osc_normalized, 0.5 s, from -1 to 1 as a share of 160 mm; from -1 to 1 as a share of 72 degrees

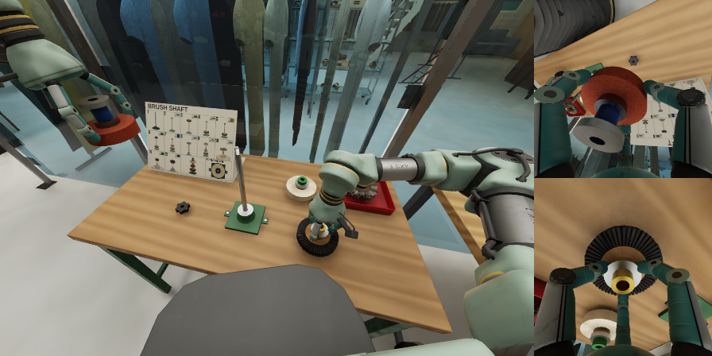R 379 -206 63, 0 0 -100, 25 97 0, 45, tips 0 -32 146, 27 15 146, -25 15 146. L 516 309 369, -4 -23 -97, 16 96 -24, 90, tips 0 40 146, 54 -25 147, -53 -25 147. Base. Head -7 43. Camera 108 -9 554, 72 -9 -69, -12 -99 0

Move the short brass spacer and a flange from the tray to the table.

[-0.001, 0.001, -0.002, 0.000, 0.000, 0.000, 0.04, 0.000, -0.200, 0.034, 0.222, 0.120, 0.059, -0.222, 0.113, 0.059, 0.000, 0.000, 0.000, 0.000, 0.000, 0.000, -0.05, 0.000, 0.000, 0.000, 0.000, -0.006, 0.000, 0.000, 0.000, 0.000, 0.000, 0.000, 0.000, 0.000, 0.000]
